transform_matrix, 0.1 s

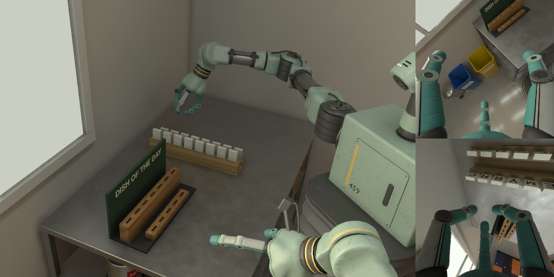R 277 -745 226, 43 -10 -90, -19 96 -20, 32, tips 0 -24 146, 21 12 147, -21 12 147. L 490 69 363, 30 -70 -64, -90 -44 5, 142, tips 0 82 147, 71 -41 147, -71 -41 147. Base. Camera 840 519 991, -40 -74 -54, -89 44 6
right matrix: -0.882 -0.194 0.429 0.277 -0.262 0.960 -0.104 -0.745 -0.392 -0.204 -0.897 0.226; gripper: 0.032; thumb: 0.000 -0.024 0.146; index: 0.021 0.012 0.147; middle: -0.021 0.012 0.147
left matrix: 0.315 -0.899 0.304 0.490 -0.565 -0.435 -0.701 0.069 0.763 0.049 -0.645 0.363; gripper: 0.142; thumb: 0.000 0.082 0.147; index: 0.071 -0.041 0.147; middle: -0.071 -0.041 0.147
base: 0.000 0.000 0.000

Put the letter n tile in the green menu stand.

right matrix: -0.913 -0.143 0.383 0.235 -0.139 0.990 0.036 -0.760 -0.384 -0.020 -0.923 0.203
left matrix: 0.315 -0.899 0.305 0.491 -0.564 -0.435 -0.702 0.069 0.763 0.049 -0.644 0.363
